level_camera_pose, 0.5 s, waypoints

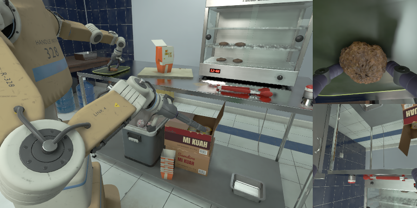R 107 285 532, 72 56 41, -50 0 87, 126, tips 0 -75 146, 0 74 147. L -356 289 1404, -41 87 27, -55 0 -83, 57, tips 0 36 146, 0 -37 146. Camera 1171, 0 39 92, 100 0 0
R527571383572556541450500587126t500500500i500500500 L411572601459587527445500417057t500500500i500500500

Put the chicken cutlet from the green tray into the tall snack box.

L412563601460588527446502416042t500483496i500527494
